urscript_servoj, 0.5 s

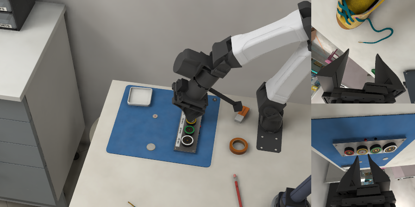R joints 9 -23 143 31 90 -1, 292 -261 38, 47 8 -88, -17 98 0, 26. L joints -5 -9 116 53 87 34, 342 294 108, 35 -1 -94, -59 77 -23, 75. Camera 187 709 1195, 14 -65 -75, -98 -19 -2
servoj([0.1653, -0.4018, 2.5019, 0.5493, 1.5666, -0.0089]) # right
rq_move(167) # right
servoj([-0.0941, -0.1577, 2.0288, 0.9181, 1.5247, 0.5985]) # left
rq_move(0) # left

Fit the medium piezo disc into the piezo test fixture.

servoj([0.1617, -0.7215, 2.5136, 0.5786, 1.5656, -0.0090]) # right
rq_move(0) # right
